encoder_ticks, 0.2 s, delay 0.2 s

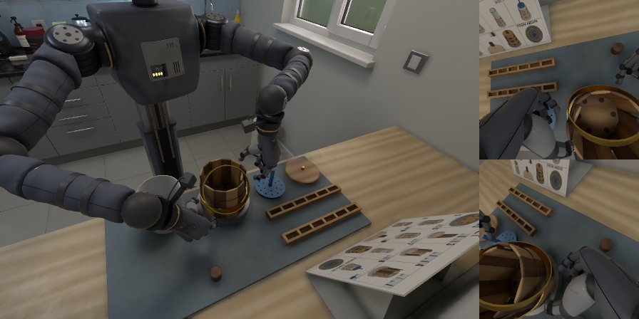R joints 62 46 -77 87 103 -58 38, 505 -114 992, -58 56 -59, 80 26 -54, 37, tips 15 12 125, 15 83 125, 6 44 74, -10 40 66, -21 39 59. L joints 80 30 -85 96 79 -85 81, 495 57 1057, -52 -23 -83, -82 -16 55, 37, tips 15 -11 124, 15 -82 125, 6 -43 74, -10 -40 66, -21 -39 59. Torso joints 822. Base. Camera 843 -290 1530, -56 49 -67, 63 78 5
2749,2566,1167,3036,3216,1391,2478,37,15,12,125,15,83,125,6,44,74,-10,40,66,-21,39,59,2958,2390,1081,3143,2949,1084,2972,37,15,-11,124,15,-82,125,6,-43,74,-10,-40,66,-21,-39,59,822,0,0,2048

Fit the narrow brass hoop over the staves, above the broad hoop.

2748,2528,1170,2967,3269,1328,2467,36,16,11,125,15,83,125,6,44,74,-10,40,66,-21,39,59,2949,2348,1083,3052,3004,1046,2940,36,15,-11,125,15,-82,125,6,-43,75,-10,-40,65,-21,-39,60,822,0,0,2048
